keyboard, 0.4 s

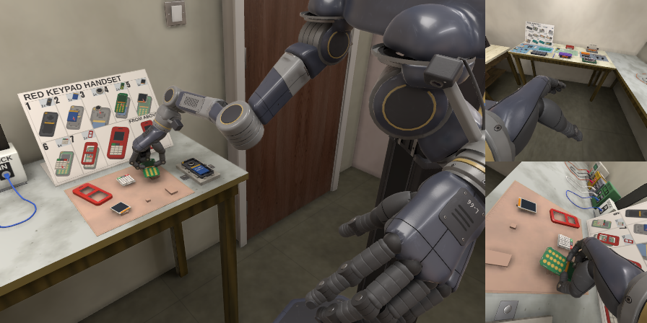R -302 556 946, -1 100 0, -93 -1 -37, 14, tips 17 26 107, 17 66 108, 6 44 70, -10 40 62, -21 39 57. L 92 265 259, -64 72 27, 44 5 90, 96, tips 15 12 123, 21 -106 124, 4 -106 125, -13 -107 122, -28 -104 102. Base. Camera 1401, -1 49 87, 100 1 0

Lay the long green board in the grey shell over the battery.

R> d81 r14 w7 q11 x14 thumb 0 3 -2 index 0 -2 -1 middle 0 0 -3 ring 0 0 -2 little 1 1 -1
